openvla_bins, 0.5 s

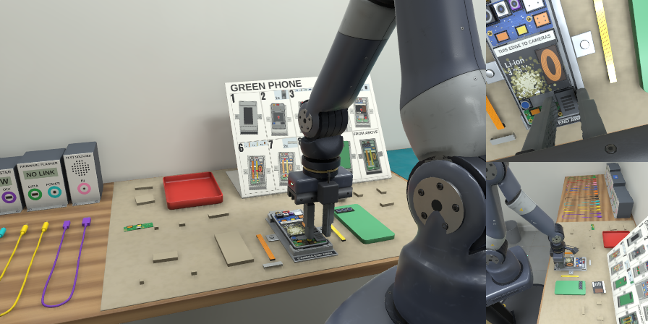R 145 133 781, 3 94 34, 97 -11 23, 25. Base. Camera 427, -3 -94 -34

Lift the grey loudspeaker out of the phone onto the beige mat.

128 128 128 128 128 128 0 128 128 128
